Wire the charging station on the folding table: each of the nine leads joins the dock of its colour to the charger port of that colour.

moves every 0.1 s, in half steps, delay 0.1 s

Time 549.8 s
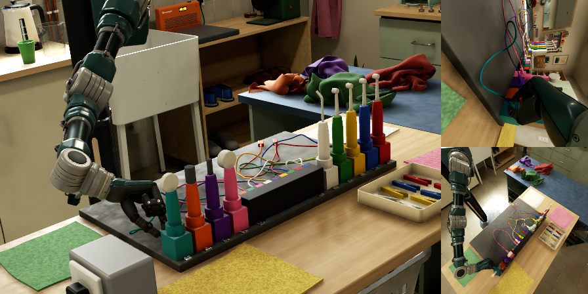C519 R453656583551572453573492568000t515536624i516557625m506545563r490543556l478542551e409599664

R514496491
hold
hold
hold
R512500493t503533484i506468483
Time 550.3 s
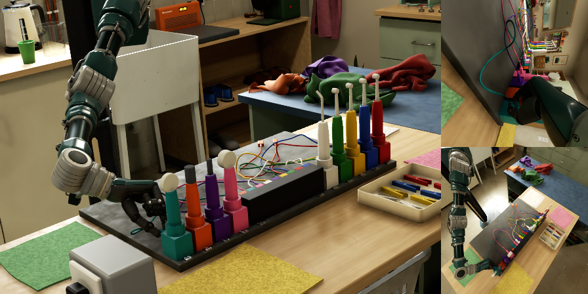C519 R454655582551572453573492568000t516536623i516558625m506545563r490543556l478542551e411598663

hold
R512500493i506468482
R514500493
hold
hold
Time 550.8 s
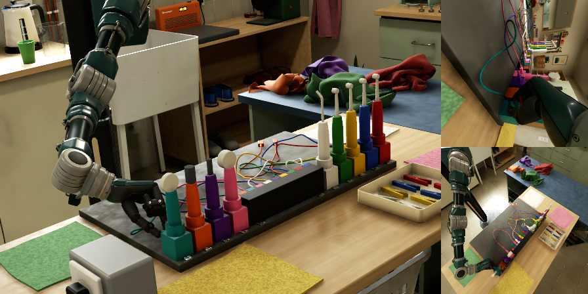C519 R454656582551572453573492568000t516537623i517558625m506545563r490543556l478542551e411598663

hold
R506498498
R502498502t502525489i504474488
R502500502t501509497i501491497
Rt500499500i500501500
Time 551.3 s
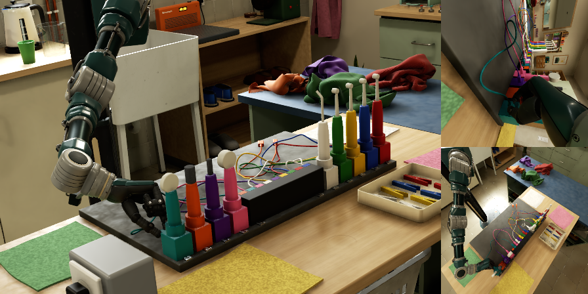C519 R454656583551572453573492568000t516537623i517558625m506545563r490543556l478542551e410599664

Ri500501500
Rt500498500i500501500
Rt500497500
Rt500496500i500502499
hold
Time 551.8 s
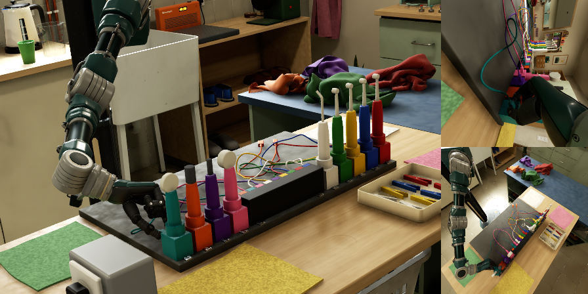C519 R454656582551571452573492568004t516535623i516562626m506545563r490543556l478542551e410600664

hold
Rt500499500m500500501r500499501l500500501
Rt499498501i499500501m500499505r500498504l501498503
Rm500499506r500499503l501497504
Ri499500500m500499504r500499506l500499504
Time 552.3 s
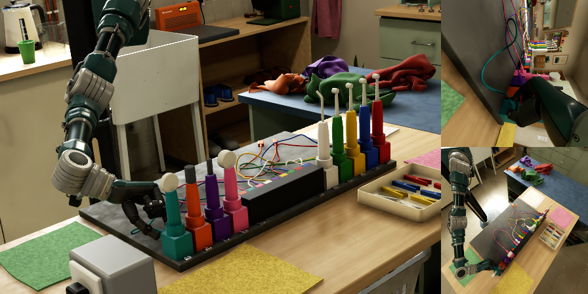C519 R454656582551571452573492568009t516530624i516564625m506544565r490542558l478541553e409600664

Rm500498504r500499505l500499502
Rm500498504r500500504l500500502
Rr500500502
Rm500500502r500500502l501500502
R502496506m500501502
R502496508l500500502
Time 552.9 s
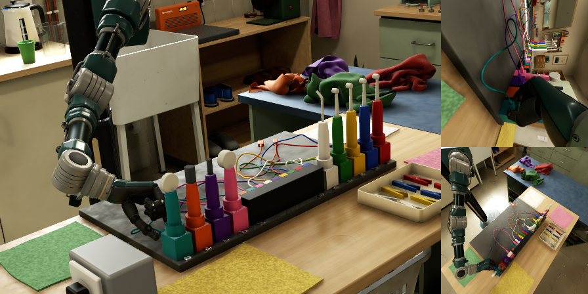C519 R454656582551571452573492568008t515530624i515564625m507542572r490541565l478539558e409600664

Rr500499501l500500502
Rm500501501
hold
hold
R495478512
R487458521
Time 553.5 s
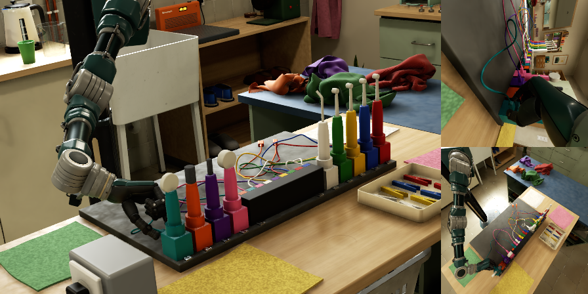C519 R454656582551571452573492568009t515530624i515564625m507543574r490540566l478539560e409600665

R483450525e451504522
R485458523
R493476514
R498490508
hold
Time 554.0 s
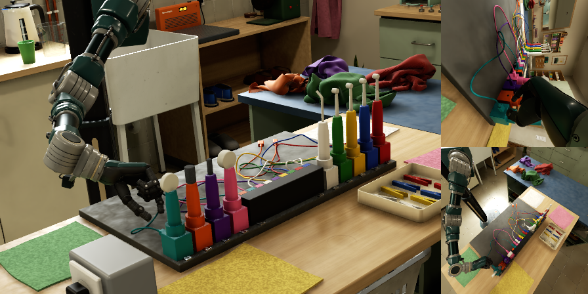C519 R450647587551571452573492568009t515530624i515564625m507543574r490540566l478539560e398602670

hold
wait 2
R502500502
R502500500
hold
hold
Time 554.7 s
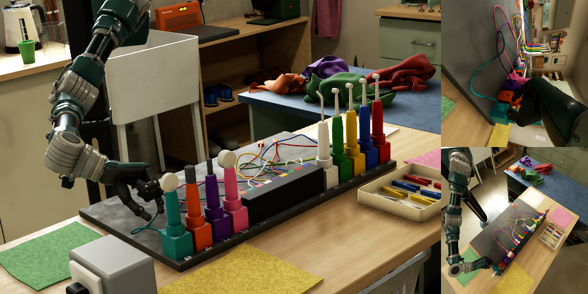C519 R450647586551571452573492568009t515530624i515564625m507543574r490540566l478539560e398602670

hold
Re502492492
Re494482490
Re491474488
R502498504e491472488
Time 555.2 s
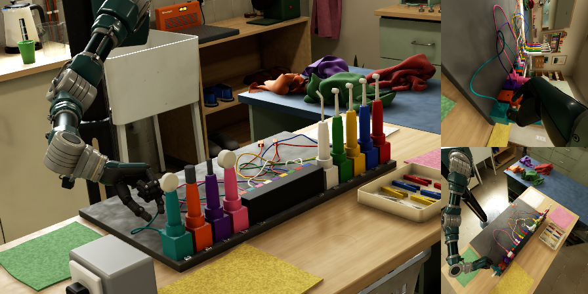C519 R450647586551571452573492568009t515530624i515564625m507543574r490540566l478539560e397601670

Re496482490
hold
hold
hold
R509494520500492500500t500499500i500501500
R518488539500482502500
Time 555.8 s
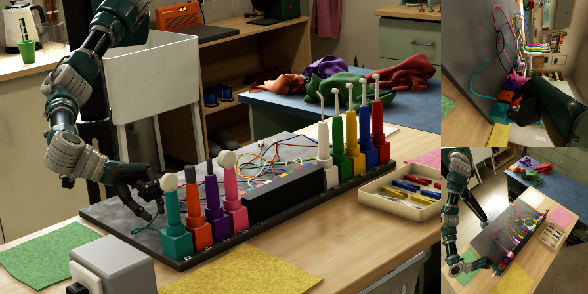C519 R451647586551571452573492568009t515530624i515564625m507543574r490540566l478539560e395597669

R529480559500472502500
R535476572500466502500
R541474580502462502500
R542474582502460504500e496488496
R544472582502458504500e504496494
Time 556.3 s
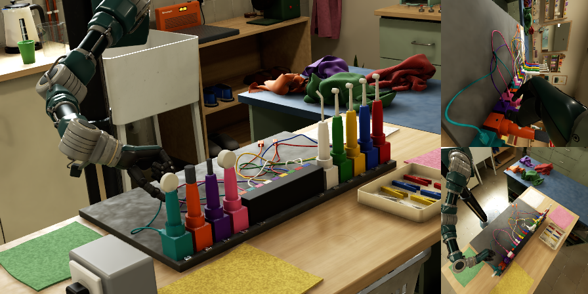C519 R459642603561572468553493585010t515529625i515565625m507543574r490540566l478539560e391598671

R544472584500458504500e512508497
R544472584500458502500
R544472584500458502500
R544472582502458504500
R546472582500458504500
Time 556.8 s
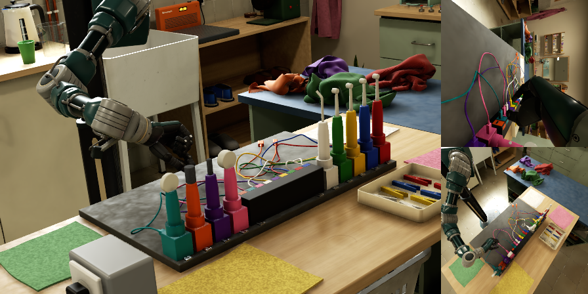C519 R469635624566574490520495598010t515529625i515565625m507543574r490540566l478539560e391598672

R546472582500458504500
R546474584500458502500e523488479
R546474582500460502500e527484475
R546478584500460502500
R546482584500458502500
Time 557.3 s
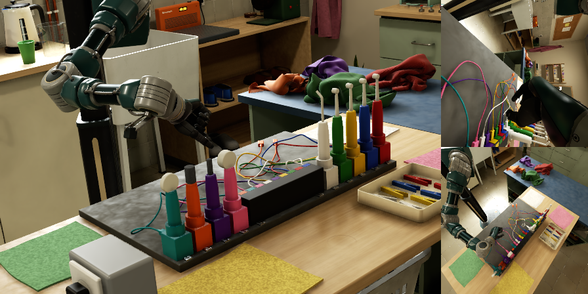C519 R481629645563576513485496599010t515529625i515565625m507543574r490540566l478539560e395596667

R546490584500458502500e541476470
R546502582498458502500e545472468
R546512584498460502500e551476470
R546520584498460502500
R546524584498458502500
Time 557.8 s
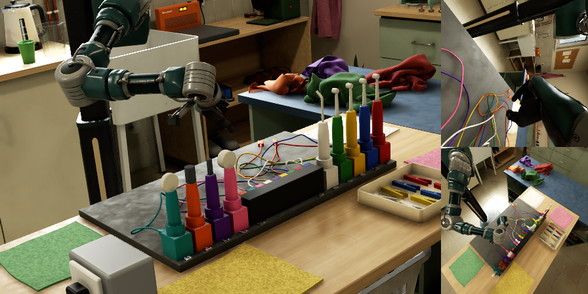C519 R492629666553578533451497587010t515529625i515565625m507543574r490540566l478539560e405591661

R546526584498458502500
R546526586498458500500
R546528586498460500500
R544526584498462500500e595482488
R543524576498464500500e592500500
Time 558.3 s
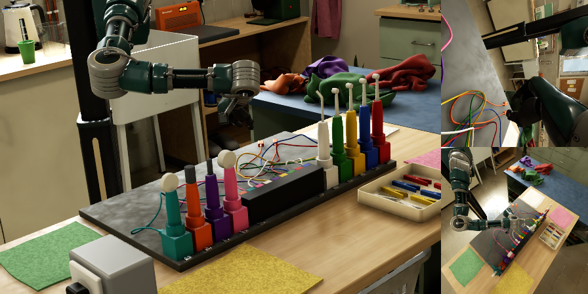C519 R503636688537580548423497564010t515529625i515565625m507543574r490540566l478539560e425586655

R539522572498466500500
R539522572498466500500
R541526580498464500500e586562546
R546526586498460498500
R548526590496458498500e599552562
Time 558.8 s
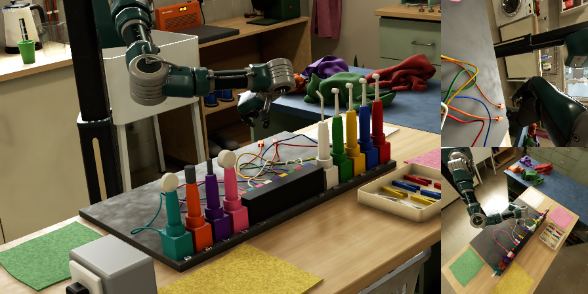C519 R513643706521581555407498538010t515529625i515565625m507543574r490540566l478539560e447593660

R546528588496460498500e598530558
R541530580496464498500e592510552
R531532563498472498500e574504547
R518536541498482498500e546508536
R507532520498490500500
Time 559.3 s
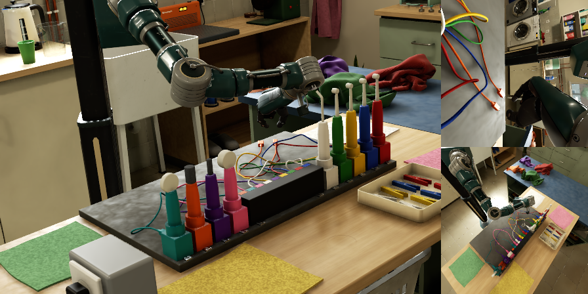C519 R523651725504582557400499508010t515529625i515565625m507543574r490540566l478539560e470601674

R502518506
hold
R498500502500502498500
hold
hold
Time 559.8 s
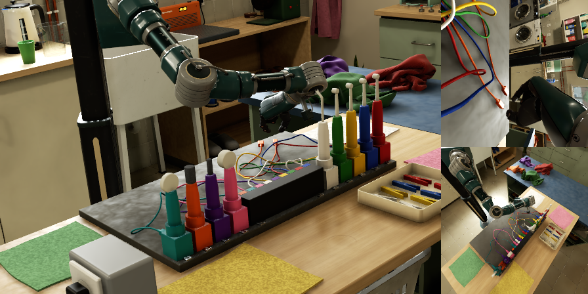C519 R524655727503582557400499506010t515529625i515565625m507543574r490540566l478539560e473602677

hold
hold
R496498500
R494498500
hold
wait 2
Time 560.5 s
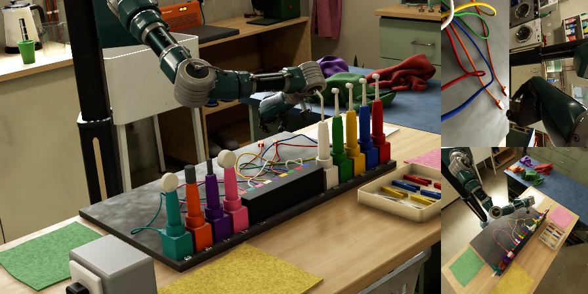C519 R523655726503582557400500506010t515529625i515565625m507543574r490540566l478539560e472602677

R498520498498502504500
R498540494494504506500
R498548496
R498538498498502502500
R498522502
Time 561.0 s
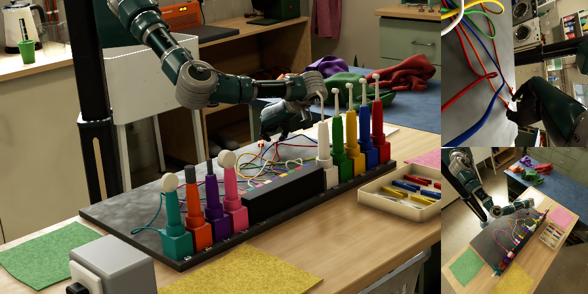C519 R524662725501584555400497508010t515529625i515565625m507543574r490540566l478539560e473604679

hold
hold
R498500506
R500498506t502503500i500499500
R500498506t502505500i500496500
hold
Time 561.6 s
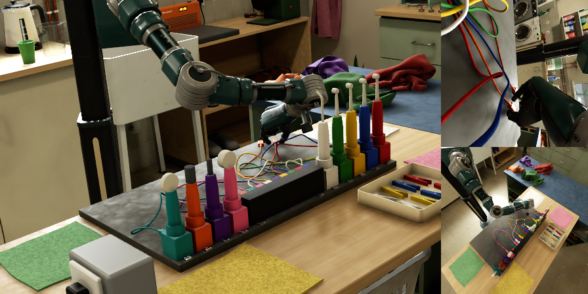C519 R524663725502584555400497508009t514530624i515565625m507543574r490540566l478539560e473605680

Rt500505500i500496500
Rt500505500i500496500
Rt500505500i500496500
Ri500499500
Rt502509497i501493497r500500499l501500499
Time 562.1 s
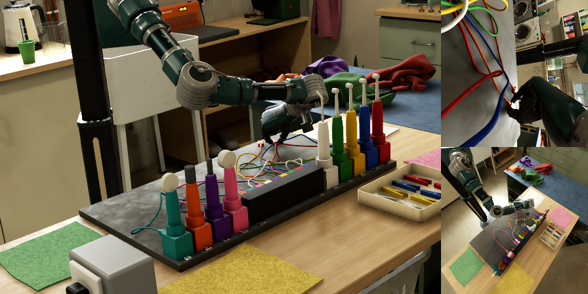C519 R524663726502584555400497508002t514534625i516560626m507543574r490540566l478539560e473605680

Rt503517494i503485494m500500497r500500497l501500497
Rt503519492i503482493
Rt502512496i502489497m500500497r500500497l501500497
Rt501508497i501491497m500500497r500500497l501500497
Rt502508497m500500497
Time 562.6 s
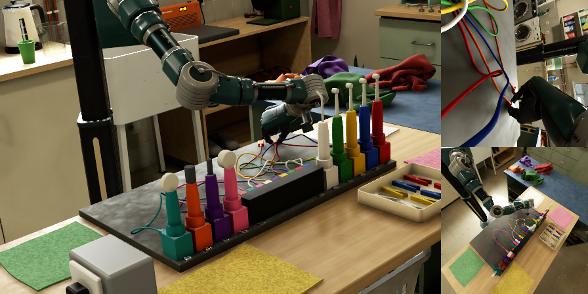C519 R524663726501584555400496508000t514537624i516559625m507543571r490540563l479539557e473605680

Rm500500497r500500497l500500498
Rm500500497r500500497l500500498
hold
R496486502m500500497r500501498l500501498
R492462502498502500500
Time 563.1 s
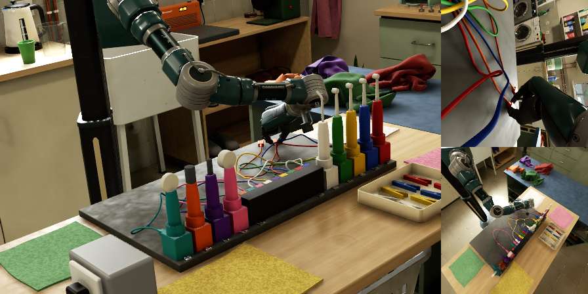C519 R524663726501584555400496508001t514535624i516559625m507544567r490539559l479539553e473605680

R476448495498510498500
R453448482500522498500t501510497m500501498r499501499l500501499
R433460469500532496500t501512496i502490496
R428470463500538496500t501515495i502487495r500501499l500501499
R433480467500534498500t502517494i502485494r500502499e413434428
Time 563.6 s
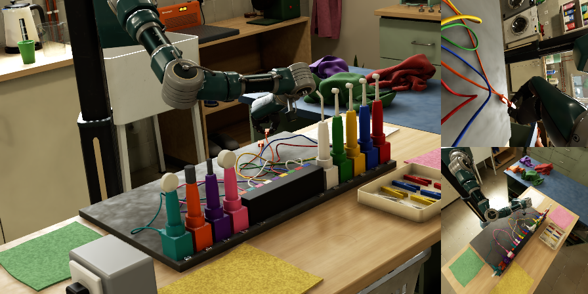C519 R517653722510584553402498521001t514535624i516559625m507545563r490541557l478541551e462599669

R445486476500528498500t503519494i503483494
R465492484500520498500t503516495i503485495
R482496495t502513496i502487496
R494498500t502508497i501491497
hold
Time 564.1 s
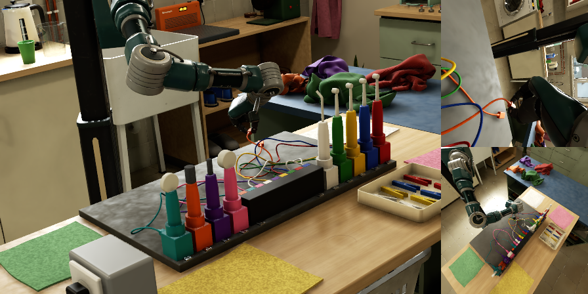C519 R506650716523584549409501541000t514536624i517559625m507545563r490543556l478542551e447586657

hold
hold
hold
Re494516506
Re487536513
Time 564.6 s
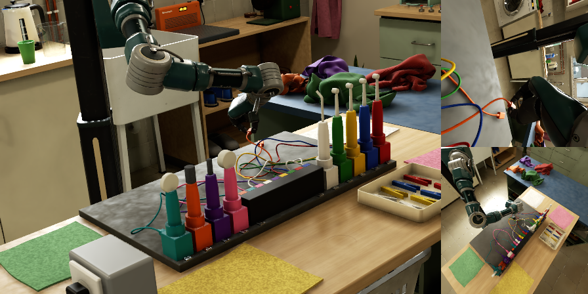C519 R506650716523584549409500541001t515535624i516559625m507545563r490543556l478542551e447586657

Re481550519
R498500502500500500500e481556525
Re483560529
Re485562533
Re487554531
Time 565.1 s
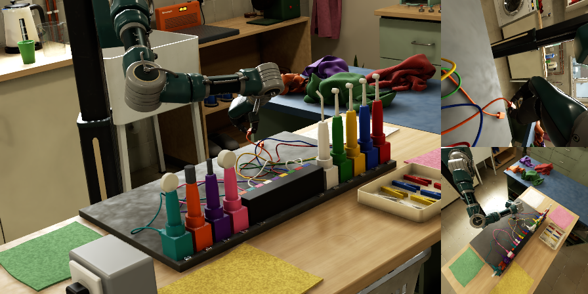C519 R506650716522584550409500541001t515535624i516559625m507545563r490543556l478542551e443598662

R498498502t502510497
hold
hold
R486498493500508500500
R473498483500518500500
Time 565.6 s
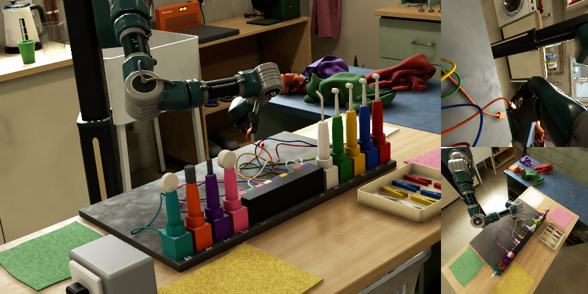C519 R505650716522584550409500541001t515535624i516559625m507545563r490543556l478542551e442605666

R455498474500526500500
R445498470500532500500e411476482
R439500467500536500500
R437500465500538500500
R436498461500538500500
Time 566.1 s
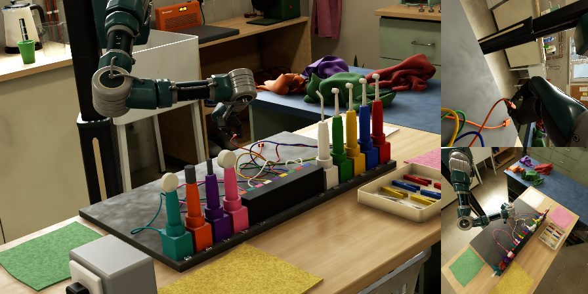C519 R494650709534584543422500563001t515535624i516559625m507545563r490543556l478542551e423599662

R436498459500538500500t502511497i501490497
R436496459500538500500t502509497i501491497
R438494459500540500500t502512497i502489496
R438494459500540500500t502510497i502490496e399514568
R438494459500538500500e406524580
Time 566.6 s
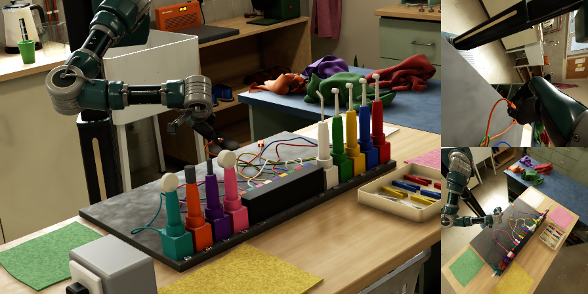C519 R479649698547583529448500585001t515536624i516558625m507545563r490543556l478542551e395598669

R438494459500538498500t502513496i502488496e420532591
R440492457500538500500t502515495i502486495e432526587
R442490455500540500500t502518494i502484494e446528588
R444488453500538500500t502519493i502482493e455518578
R444488453498538500500t503521491i503480491e459504566
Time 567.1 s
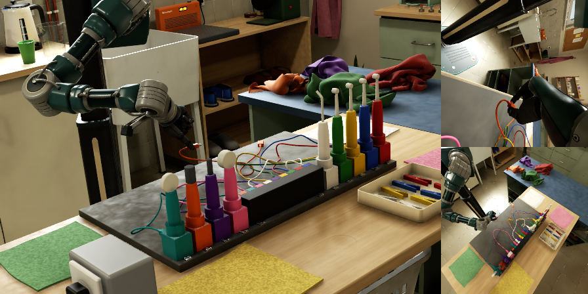C519 R464647686555583512479499598000t514536624i516558625m507545563r490543556l478542551e376605691

R446486452498538500500e469504561
R446484452500540500500t503517493i503483493e479514561
R448484452500540500500t503515495i503485495e484512553
R448484452500538500500t503518494i503483493
R448484450498538500500t503520493i503481492
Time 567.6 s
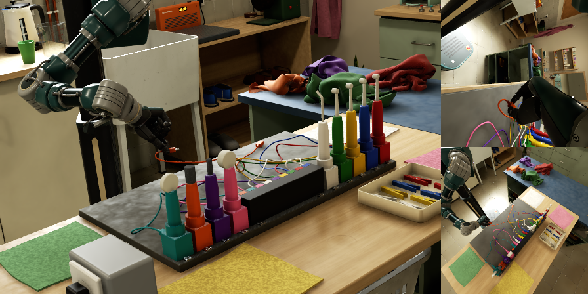C519 R450643672556582493513500599001t515536624i516558625m507545563r490543556l478542551e368607708

R450486452498538500500t502513496i502487495
R452486454498536500500t502509497i502492497r500501499
R460486460500532500500
R467488469500526500500i501491497e499506518
R483494483500516500500e505512512
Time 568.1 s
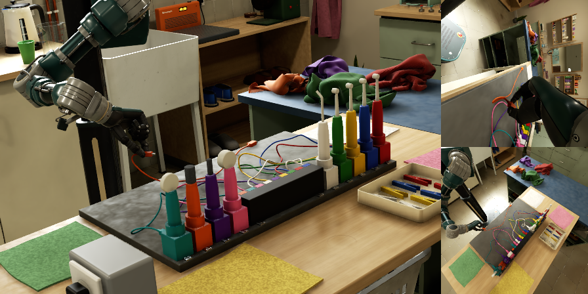C519 R437639660552582477542499591001t515536624i517559625m507545563r490543556l478542551e363605715

hold
hold
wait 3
R504500504
R506500504
Rt500509497
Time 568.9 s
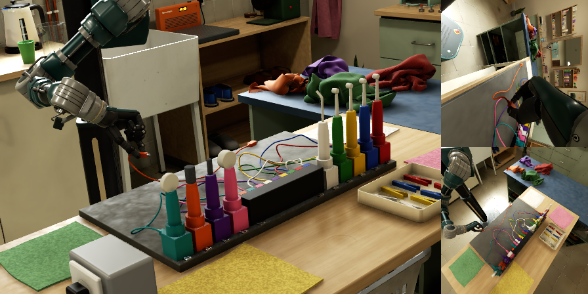C519 R436639658551582474546500589001t515536624i516559625m507545563r490543555l478542551e364606717

hold
hold
R501496474500508500500
R500492444500516500500
R502490414498524500500
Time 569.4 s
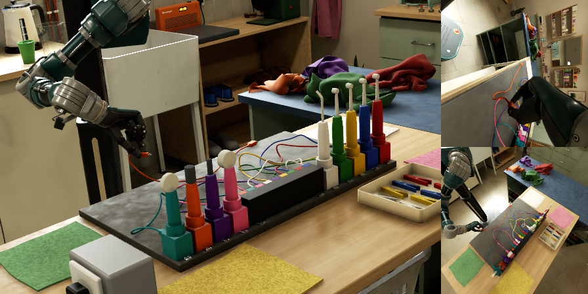C519 R436639657551582473547499588001t515536624i516559625m507545563r490543555l478542551e364606717

R504488400498530500500
R509490392498532500500e537512438
R515496391500530502500t501511497i502488496e551522434
R531512395500524502500t501513496i502486495
R546526400500520502500t502516495i503484494
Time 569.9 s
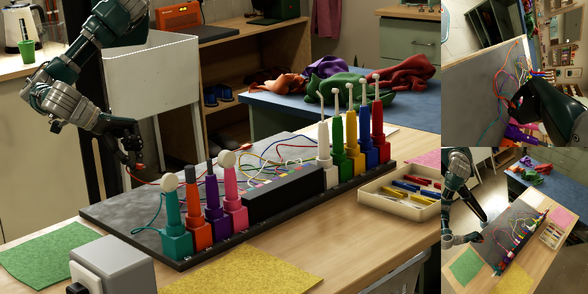C519 R437637631543582462567499575001t515536624i516559625m507545563r490543555l478542551e371608703

R560538409502514504500t502518493i503482493
R566546417502510504500t502520492i504480492
R563552427500508504500t502521492i504479491
R555554440500506502500t502520492
R538550460
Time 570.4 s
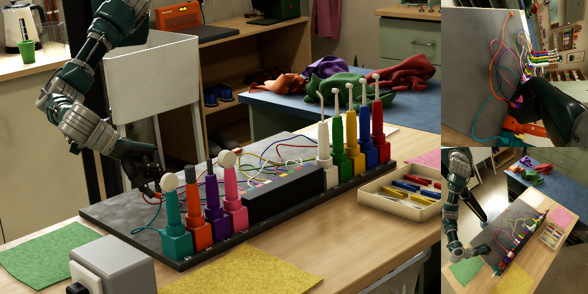C519 R450647608537584460575499566000t514537624i521558625m507545563r490543555l478542551e387609684

R523542477t507519493
R510526490
R506508498t510512496i495486494
Rt510507498i494492496
Ri496492497
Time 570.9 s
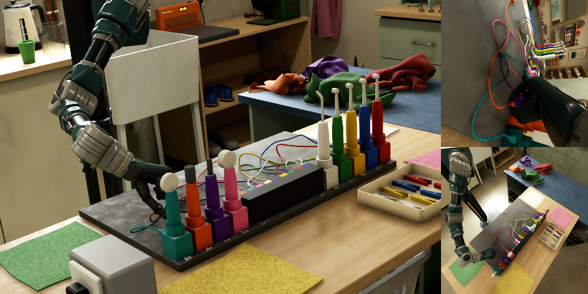C519 R456655601536584459576500565000t511538623i522557625m507545563r490543555l478542551e395610679

Ri500493497
Rt502510497i501493498
hold
hold
Rt499509497i501491497
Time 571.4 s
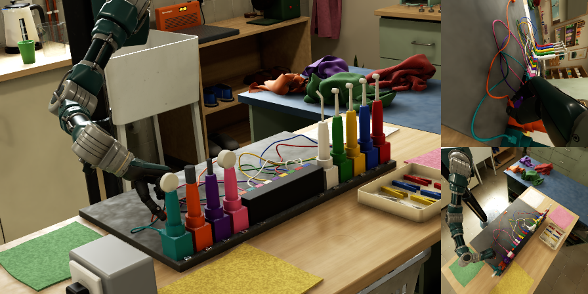C519 R456655602536584459576500565001t518536624i516559625m507545563r490543555l478542551e395610679

hold
hold
R506500496496500498500
R513500489492498494500
R519500483488496491500
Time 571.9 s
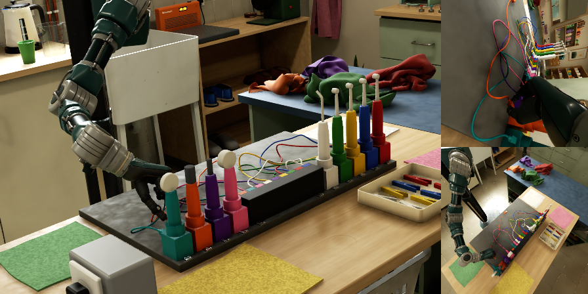C519 R456655601536584458576500565001t517536624i516559625m507545563r490543555l478542551e395610679

R521498479488496491500
R521500481490496494500
R519498483494498496500
Rt500509498i502490497
R504498498
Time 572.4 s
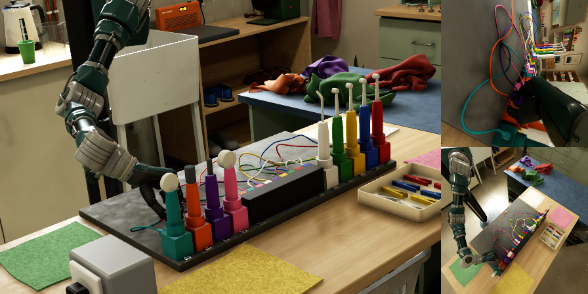C519 R461655596542578453574500568001t517536624i516559625m507545563r490543555l478542551e400611677

hold
hold
hold
R504498500500496500500t499510497
R504498498500492500500
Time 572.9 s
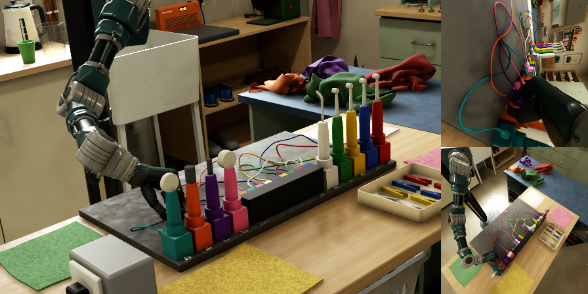C519 R461655595542577453574500567001t516536625i516559625m507545563r490543555l478542551e400610676

R504498498500492500500
R504498498500494500500
R502498500500496500500
hold
hold
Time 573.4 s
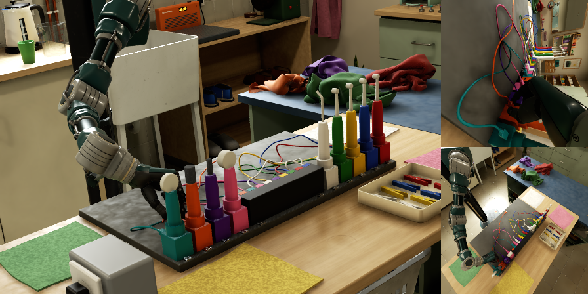C519 R462655594545577456570500571001t515536624i516559625m507545563r490543555l478542551e402608674

hold
R504498500
R506500498
R508500496
R506500496
R504496496
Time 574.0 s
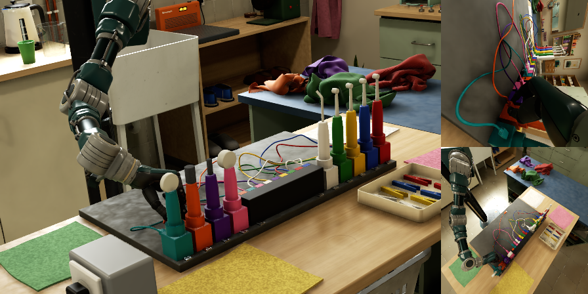C519 R463655593545578456570500571001t515536624i516559625m507545563r490543555l478542551e403608673

hold
R504496500t501511497i501489496
R506500502t502513496i502486495
R504500502t501509497i501490497
R502500500t501512496i502488496
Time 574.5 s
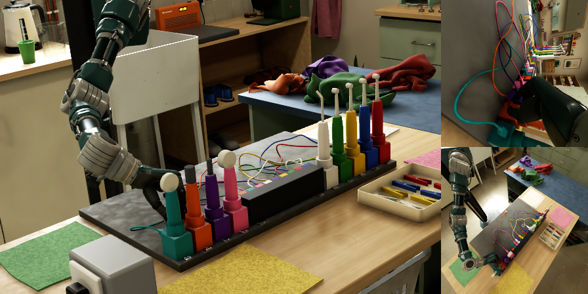C519 R463655593545578456570500571001t516536625i516559625m507545563r490543555l478542551e404608672

R504498498t500514495i502485495
R506498496t501517494i503483493
R508498494t501519493i503481492
R508500492t501521491i504479490
R510500490t501522491i504478490
